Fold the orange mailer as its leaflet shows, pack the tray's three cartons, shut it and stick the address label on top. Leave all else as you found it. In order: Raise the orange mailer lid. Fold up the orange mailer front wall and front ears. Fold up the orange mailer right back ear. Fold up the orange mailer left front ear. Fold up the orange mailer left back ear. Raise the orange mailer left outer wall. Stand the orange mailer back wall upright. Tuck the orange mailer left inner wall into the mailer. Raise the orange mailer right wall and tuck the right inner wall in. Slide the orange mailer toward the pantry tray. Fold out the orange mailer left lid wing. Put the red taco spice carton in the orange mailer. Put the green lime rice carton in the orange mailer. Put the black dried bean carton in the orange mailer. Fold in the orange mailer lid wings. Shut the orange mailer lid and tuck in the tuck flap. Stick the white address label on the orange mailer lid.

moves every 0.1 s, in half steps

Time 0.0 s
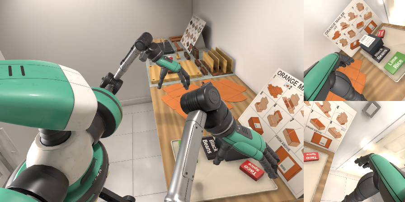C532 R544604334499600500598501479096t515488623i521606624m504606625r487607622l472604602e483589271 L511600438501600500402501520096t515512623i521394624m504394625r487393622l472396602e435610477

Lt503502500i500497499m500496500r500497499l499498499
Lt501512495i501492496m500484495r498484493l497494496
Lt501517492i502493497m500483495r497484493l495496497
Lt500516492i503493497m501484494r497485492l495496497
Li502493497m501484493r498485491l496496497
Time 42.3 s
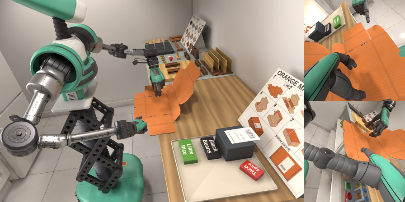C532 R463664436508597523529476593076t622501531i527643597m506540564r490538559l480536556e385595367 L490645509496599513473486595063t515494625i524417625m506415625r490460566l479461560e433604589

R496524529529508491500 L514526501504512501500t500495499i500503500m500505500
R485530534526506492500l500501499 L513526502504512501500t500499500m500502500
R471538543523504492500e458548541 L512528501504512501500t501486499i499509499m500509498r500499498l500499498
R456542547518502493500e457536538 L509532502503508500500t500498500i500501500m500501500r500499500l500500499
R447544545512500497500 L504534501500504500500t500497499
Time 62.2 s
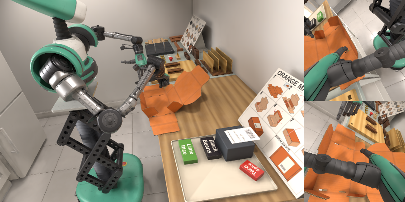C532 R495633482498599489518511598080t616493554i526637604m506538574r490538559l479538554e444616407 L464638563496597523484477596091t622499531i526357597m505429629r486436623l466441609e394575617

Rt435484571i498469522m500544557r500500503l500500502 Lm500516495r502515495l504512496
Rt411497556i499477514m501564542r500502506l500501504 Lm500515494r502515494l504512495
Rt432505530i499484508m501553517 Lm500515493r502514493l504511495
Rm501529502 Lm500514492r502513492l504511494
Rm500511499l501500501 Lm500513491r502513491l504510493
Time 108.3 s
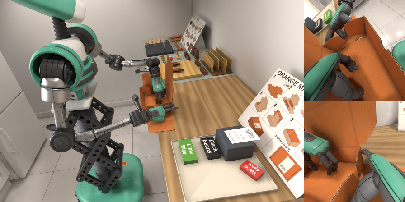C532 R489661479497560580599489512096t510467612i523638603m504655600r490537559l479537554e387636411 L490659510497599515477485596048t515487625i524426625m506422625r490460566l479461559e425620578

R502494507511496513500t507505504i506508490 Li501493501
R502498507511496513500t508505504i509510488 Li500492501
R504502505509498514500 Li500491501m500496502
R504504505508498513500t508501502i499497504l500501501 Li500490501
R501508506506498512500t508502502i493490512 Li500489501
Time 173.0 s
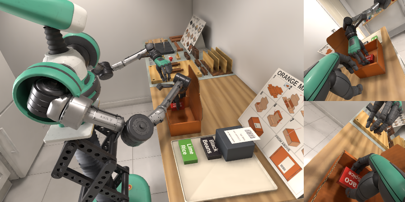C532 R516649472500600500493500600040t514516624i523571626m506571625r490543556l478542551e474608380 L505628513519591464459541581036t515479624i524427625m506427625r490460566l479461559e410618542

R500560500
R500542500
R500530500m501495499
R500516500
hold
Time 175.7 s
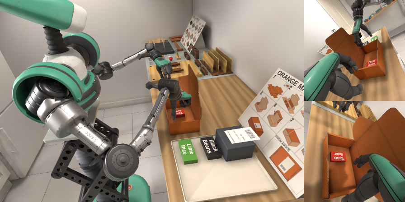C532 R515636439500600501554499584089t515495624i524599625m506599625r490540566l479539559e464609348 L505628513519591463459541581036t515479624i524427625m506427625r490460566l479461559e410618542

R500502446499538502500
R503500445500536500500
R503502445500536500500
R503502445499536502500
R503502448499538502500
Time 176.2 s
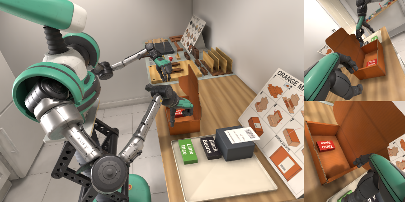C532 R516637426500600501576499565089t515495624i524599625m506599625r490540566l478539559e457609338 L505628513519591464459541581036t515479624i524427625m506427625r490460566l479461559e410618542

R506502448497538500500e483492473
R508504449498536499500
R509506450500536500500
R510506453500538500500
R510506453500538500500
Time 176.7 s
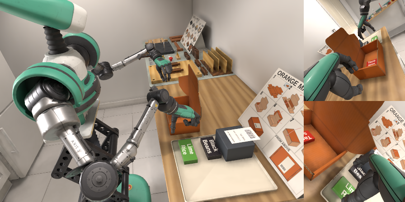C532 R518638412500600501594499533089t515495624i524599625m506599625r490540566l478539559e453608333 L505628513519591464459541581036t515479624i524427625m506427625r490460566l479461559e410618542

R510506453499536502500
R510518455499532502500
R511528461500530500500
R505540474500520500500
R502542487498510499500
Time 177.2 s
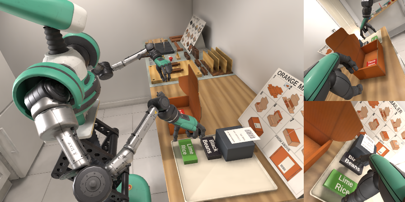C532 R520645403500600501600500509089t515495624i524599625m506599625r490540566l478539559e449609330 L505628513519591464459541581036t515479624i524427625m506427625r490460566l479461559e410618542

R500530497
hold
hold
hold
R500516500t500505500i500495500m500495500
R501532498
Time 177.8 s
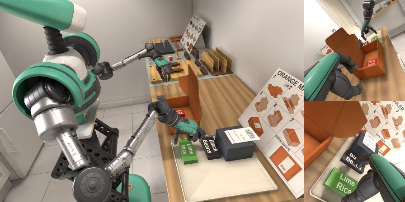C532 R520648403501600500600499509087t515496625i524598625m506598625r490540566l478539559e447610331 L505628513519591464459541581036t515479624i524427625m506427625r490460566l479461559e410618542

R501546498i500495500m500495500
R500546500500498500500t500504500i500495500m500495500
R500542500t500504500i500495500m500495500
R500530500t500504500i500495500m500495500
R500516500t500504500i500495500m500495500
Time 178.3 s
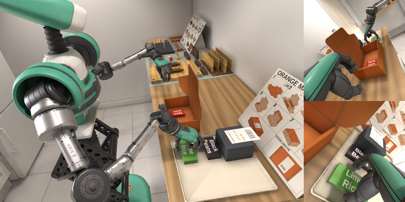C532 R520658403500600500600500510072t515503625i524589625m506589625r490540566l478539559e445613331 L505628513519591464459541581036t515479624i524427625m506427625r490460566l479461559e410618542

Rt500504500i500495500m500495500
Rt500504500i500495500m500495500
R500500500t500504500i500495500m500495500
Rt500504500i500495500m500495500
Rt500504500i500495500m500495500
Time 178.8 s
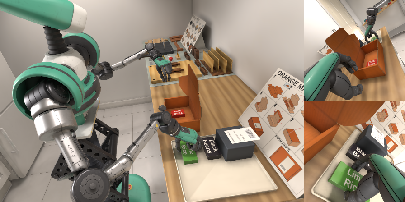C532 R520659403500600500600500510059t515508625i524581625m506582625r490540566l478539559e445613332 L505628513519591464459541581036t515479624i524427625m506427625r490460566l479461559e410618542

Rt500504500i500495500m500495500
Rt500504500i500495500m500495500
Rt500499500i499500500m500495500
Rt500504500i500499500m500499500
Rt500509499i500497499m500498499r500500498l501500498
Rt500514499i500495499m500497499r500500497
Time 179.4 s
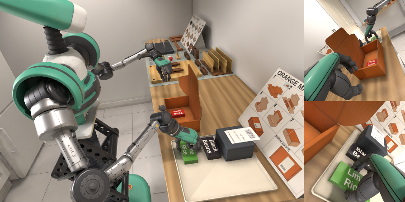C532 R520659403500600500600500510054t515509625i523578625m506577625r490540566l478539559e445613332 L505628513519591464459541581036t515479624i524427625m506427625r490460566l479461559e410618542

Rm500496499l501500497
Rt501513499i499493500m500493499r500500497
Rr500500497l501500498
Rt501512499l500500498
Rr500500497l500500498
hold
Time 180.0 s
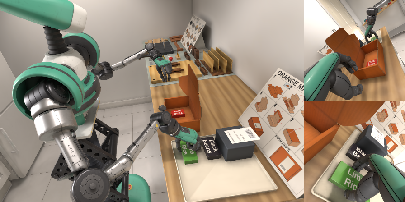C532 R520659403500600500600500510051t515511624i523577626m506577625r490540560l479540554e445613332 L505628513519591464459541581036t515479624i524427625m506427625r490460566l479461559e410618542

Rr500501497l500501498
R500496500
R500480500
R500460503r500501498l500501498e514486495
R500436507
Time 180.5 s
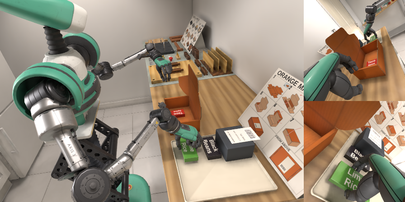C532 R520654403500600500600500510051t515511624i523577626m506577626r490541557l478541552e446612331 L505628513519591464459541581036t515479624i524427625m506427625r490460566l479461559e410618542

R498422513
R496414532493500500500r500501499
R495420551486502499500
R494438575478504499500
R494460592471504499500
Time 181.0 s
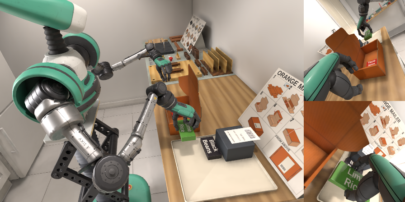C532 R520636414501599489600500508051t515511624i523577626m506577626r490542556l478541551e457611341 L505628513519591464459541581036t515479624i524427625m506427625r490460566l479461559e410618542

R494476602467504498500
R494488602467504498500
R495498598467502498500e553482623
R497504592465500497500e540474618
R499508586465500497500e528472615
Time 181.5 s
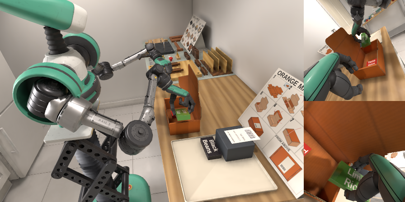C532 R519635438502591460600500506051t515511624i523577626m506577626r490542556l478541551e473609373 L505628513519591464459541581036t515479624i524427625m506427625r490460566l479461559e410618542

R500514582468500496500e522462608
R499532569472500497500e513468591
R501546553480500497500
R499552532488500499500
R499548512e493504520
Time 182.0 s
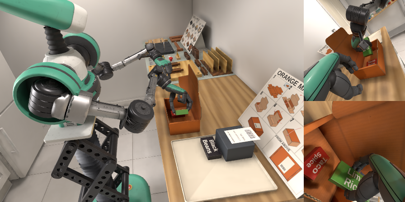C532 R520644451503582442600500505051t516511624i523577626m506577626r490542556l478541551e475604394 L505628513519591464459541581036t515479624i524427625m506427625r490460566l479461559e410618542

R499538502e500498503
R500528503e503494500
R499514512e503492510
R498504523e502488521
R497500535e502480531
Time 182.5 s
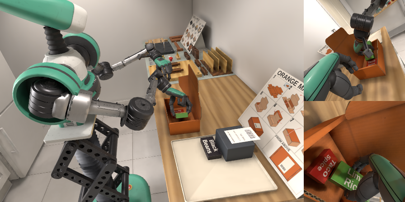C532 R519650454503582443600500505051t516511624i523577626m506577626r490542556l478541551e475602397 L505628513519591464459541581036t515479624i524427625m506427625r490460566l479461559e410618542

R497498538503500500500e501476533
R498502523509500502500e505484511
R500504503516498502500e509494482
R500510490519500501500
R501508488519500501500
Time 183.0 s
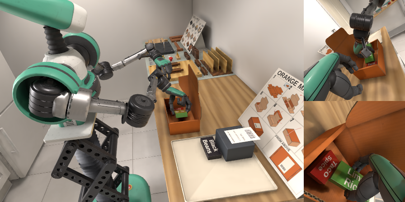C532 R519651458502588452600500505051t516511624i523577626m506577626r490542556l478541551e476600397 L505628513519591464459541581036t515479624i524427625m506427625r490460566l479461559e410618542

R501508488519500501500
R502506491519500501500
R500508490519500501500
R500510490519500501500
R500508490519500501500
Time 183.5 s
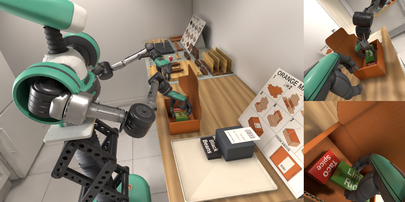C532 R519654456502594465600500505051t516511624i523577626m506577626r490542556l478541551e477603387 L505628513519591463459541581036t515479624i524427625m506427625r490460566l479461559e410618542

R502508491517500500500
R502508491517500500500
R502508491519500501500
R499510492519500501500e497508463
R500510493519500501500
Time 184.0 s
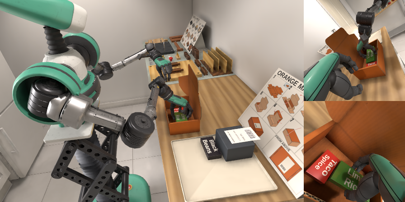C532 R519657454501598483600500505051t516511624i523577626m506577626r490542556l478541551e475606379 L505628513519591464459541581036t515479624i524427625m506427625r490460566l479461559e410618542

R500510493519500501500
R500510493519500501500e484520468
R500508493516500502500
R500506493514500501500
R501504496512500501500
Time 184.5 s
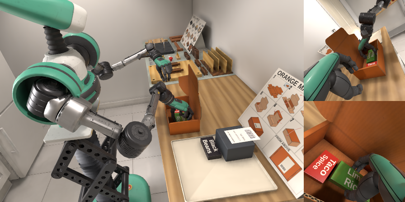C532 R520659453500600497600500505051t515511624i523577626m506577626r490542556l478541551e472610371 L505628513519591464459541581036t515479624i524427625m506427625r490460566l479461559e410618542

R500504497509500502500
hold
hold
R500500500501500498500
hold
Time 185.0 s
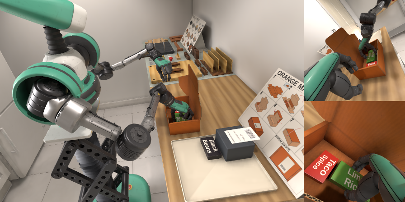C532 R520659453500600500600500505051t515511624i523577626m506577626r490542556l478541551e472610369 L505628513519591464459541581036t515479624i524427625m506427625r490460566l479461559e410618542

hold
R499498504
R498498509
R498498509
hold
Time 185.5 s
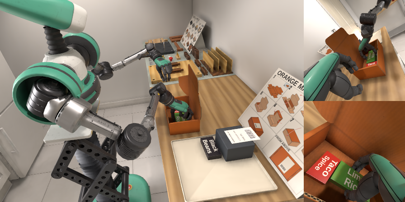C532 R519660454500600500600500505051t515511624i523577626m506577626r490542556l478541551e472611370 L505628513519591464459541581036t515479624i524427625m506427625r490460566l479461559e410618542

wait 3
Rt500510499i500495499m500495498r500501500
Rt500503500i500498500m500498500
Rt500499500i500501500m500501500r500499500
Rt500499500i500502500m500502500r500499500
Rt500499500i500502500m500502500
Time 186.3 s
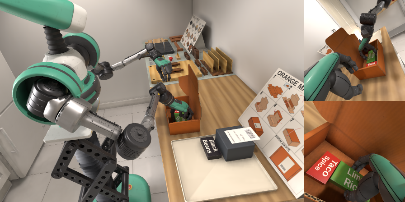C532 R519660454500600500600500505055t515509624i524579626m506579626r490542556l478541551e472611370 L505628513519591464459541581036t515479624i524427625m506427625r490460566l479461559e410618542

Rt500498500i500503500m500502500
R500498500t500495500i500507500m500507500r500500501l500499501
Rt500494500i500508500m500509500r500498503l501498503
Rt500497500r500499506l501498505
Rt499500500r500499504
Rt500501500r500500503
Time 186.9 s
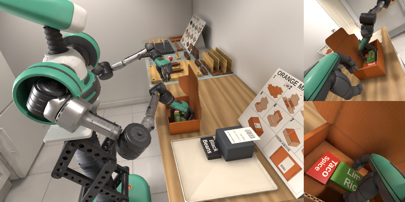C532 R520659454500600500600500505069t515504624i524588626m506588626r491540561l479539555e472611370 L505628513519591464459541581036t515479624i524427625m506427625r490460566l479461559e410618542

R500498500t500501500r500500502l500500502
R498492499
R496476499r500500502l500500502
R494460498r499500502l500500502
R488438499
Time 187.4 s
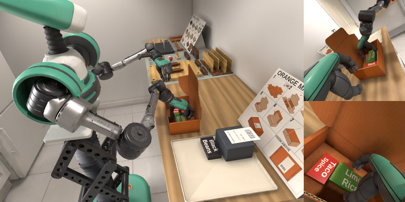C532 R519655454500600501600500505068t515505624i524588626m506588626r490540564l479539558e472610370 L505628513519591464459541581036t515479624i524427625m506427625r490460566l479461559e410618542

R485424497499498502500r500500502l500500502
R485428489500488500500
R487444478500476500500r500500501e511474458
R488458469500466500500
R492464464499462502500
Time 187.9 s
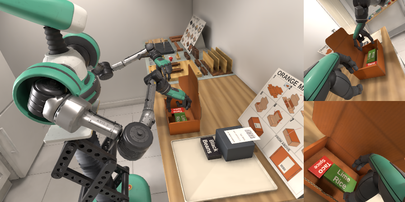C532 R515640450501600501598499520068t515505624i524588626m506588626r490540566l478539560e474604362 L505628513519591463459541581036t515479624i524427625m506427625r490460566l479461559e410618542

R496478458499462502500
R500490453500464500500
R502498450500464500500
R502498450500462500500
R502498450500462500500
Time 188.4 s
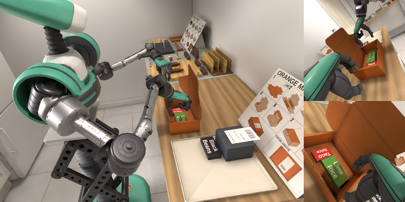C532 R515636439500600500586500551068t515505624i524588626m506588626r490540566l478539560e470600345 L505628513519591464459541581036t515479624i524427625m506427625r490460566l479461559e410618542

R502500450500462500500
R504498451500462500500
R504500451499464502500
R504500451499464502500
R503502452500462500500
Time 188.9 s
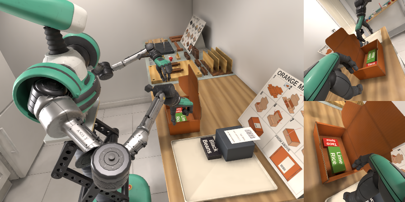C532 R515636426500600500565500576068t515505624i524588626m506588626r490540566l478539560e463594332 L505628513519591464459541581036t515479624i524427625m506427625r490460566l479461559e410618542

R504504454500462500500e479476467
R505510456500462500500e483480475
R508512459500462500500
R510516463500462500500
R512518464500464500500
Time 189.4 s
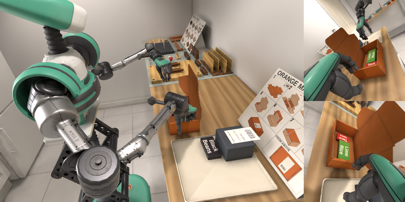C532 R517638416500600500540500592068t515505624i524588626m506588626r490540566l478539560e459590327 L505628513519591464459541581036t515479624i524427625m506427625r490460566l479461559e410618542

R509520464500462500500
R510520463500462500500
R510518465500462500500
R509516467500466500500
R507514470500468500500
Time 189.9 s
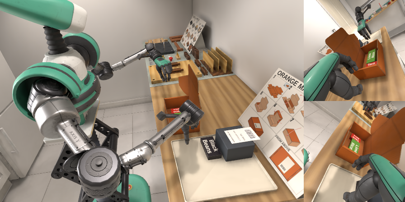C532 R519643407500600501508499600068t515505624i524588626m506588626r490540566l478539560e459592327 L505628513519591464459541581036t515479624i524427625m506427625r490460566l479461559e410618542

R506512475500474500500
R505510484500480500500
R502506491
hold
R501498498
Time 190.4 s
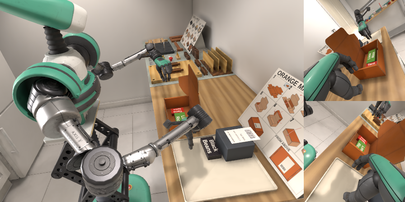C532 R520646403500600501491499600068t515505624i524588626m506588626r490540566l478539560e460593329 L505628513519591464459541581036t515479624i524427625m506427625r490460566l479461559e410618542

hold
hold
R500500500t500495500i500507498m500503499r500500501
Rt499482498i499521494m500514497r499501514l501499504
Rt499469491i498532488m499526492r497525542l499507529
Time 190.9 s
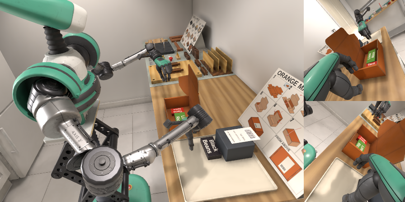C532 R521646402500600501492499600089t515494624i523601622m506596624r489540574l479538563e460593329 L505628513519591464459541581036t515479624i524427625m506427625r490460566l479461559e410618542

Rt501468485i497531486m498534486r495565545l495541545
Rt500475484i498522488m498524489r499582525l488577526
Rt498487489i499512492m499514492l490578496
Rt500495495m499508495l495545483
Rt501498498i500502498r500514493l502515488
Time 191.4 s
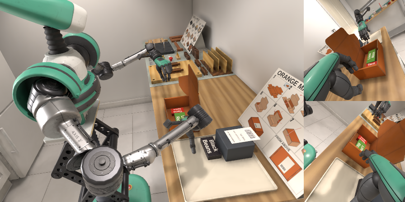C532 R521646402500600501492499600096t514464607i521630608m504628610r488623609l468620589e460593329 L505628513519591464459541581036t515479624i524427625m506427625r490460566l479461559e410618542

R500502500t501503502i500496503m500498502r500503500l503502498
R503514500t500504504i500494504
R506528499t500504504i500495504
R512544501t500501501i500499500m500499500
R518552503t500503501i500498501m500499500
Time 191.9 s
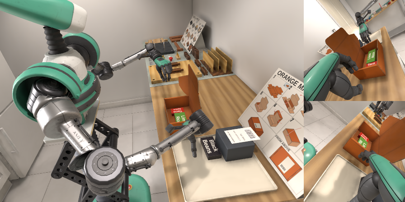C532 R522652402500600501492499600096t515468610i521624611m504625612r488625609l471621588e460595330 L505628513519591464459541581036t515479624i524427625m506427625r490460566l479461559e410618542

R534548505t500501500i500501500m500501500
R548536505t500503502i500499501m500499501e530510540
R557520507t500505503i500498501m500498501
R560510507498500499500t500506504i500496502m500497501
R552506506t500498499i500501500m500501500
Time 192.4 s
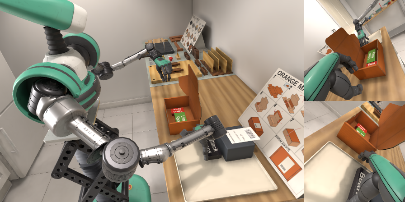C532 R535659404500600500491500600096t515474614i521622613m504623613r488625609l471621588e468598341 L505628513519591464459541581036t515479624i524427625m506427625r490460566l479461559e410618542

R544504505t500499500i500501500m500501500
R534504505t500495498i500502499
R525502503
R514500501
Rt500499499
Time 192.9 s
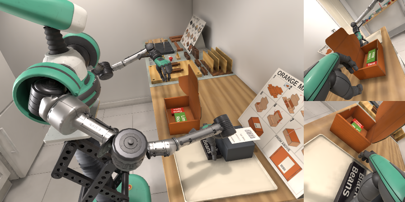C532 R542660404500600500492500600096t515469612i521624612m504625613r488625609l471621588e473598349 L505628513519591464459541581036t515479624i524427625m506427625r490460566l479461559e410618542

hold
hold
Rt500506504i500495504m500495504r500496504
Rt500511507i500490508m500489508r500490508l500501499
Rt500512507i500489508m500488508r500489508
Ri500488508m500488508r500487508
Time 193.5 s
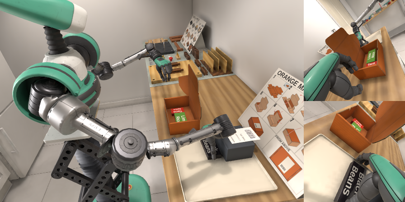C532 R542660404500600500492500600096t515478617i521616619m504615620r488617616l470622587e473598349 L505628513519591464459541581036t515479624i524427625m506427625r490460566l479461559e410618542

Rt500500501i500490506m500492505r500492504
Rt500494496i500499500m500502498r500496502l500499501
Rt500498498i500497500m500500499r500499501
Rt500505501i500497501m500499500r500495502
Ri500495502
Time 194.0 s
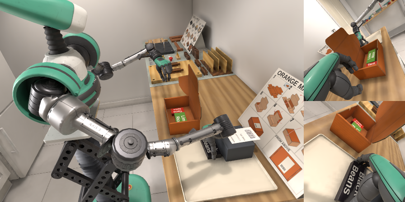C532 R542660404500600500492500600096t515480618i521607623m504609623r488607621l470621588e473598349 L505628513519591464459541581036t515479624i524427625m506427625r490460566l479461559e410618542

Rt500506503i500496502m500497502l500501499
Rt500505502i500496502m500497501r500498500
Rt500506502i500495502m500497501r499498500
Rt500508502i500493502m500496501r499497500l500499501
Rt500507502i500491503r500497501
Rt500507502i500491503m500496501
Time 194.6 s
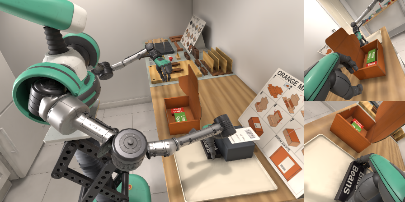C532 R542660404500600500492500600096t515484620i521606624m504605625r487604621l470621588e473597349 L505628513519591464459541581036t515479624i524427625m506427625r490460566l479461559e410618542

Rr500497501
Ri500490503m500497501l500501499
Rt499507502r500498500
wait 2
R493494500
R487486498
R472482497m500498500r501497501
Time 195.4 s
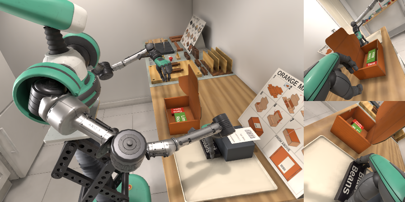C532 R541659404500600500492500600096t515484621i521606624m504604625r488604621l470622587e472597347 L505628513519591464459541581036t515479624i524427625m506427625r490460566l479461559e410618542

R459482495
R436486493
R422484492t498506501e457490434
R421464499
R432440508502502501500
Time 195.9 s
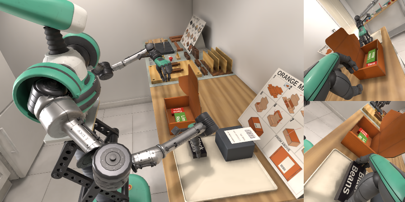C532 R525654403501600500492500600096t515484621i521606624m504604625r488604622l470622587e463595333 L505628513519591464459541581036t515479624i524427625m506427625r490460566l479461559e410618542

R453418523502504501500
R473414540499504502500
R486428567499504502500
R489454589
R492478603e543504554
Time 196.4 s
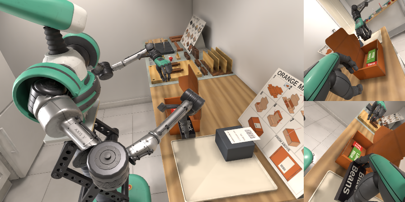C532 R518636416500600500495500600096t515484621i521606624m504604625r488604622l470622587e465592333 L505628513519591464459541581036t515479624i524427625m506427625r490460566l479461559e410618542

R494490607e544506562
R495496608e542506568
R494498607e540508571
R495496605e537506574
R495502605e530506577
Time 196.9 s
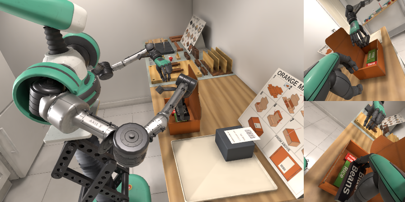C532 R517635443499600500495500600096t515484621i521606624m504604625r488604622l470622587e476593350 L505628513519591464459541581036t515479624i524427625m506427625r490460566l479461559e410618542

R496518596
R497538582t499505501i499491503r500497501
R497560548
R500568517
R503562500
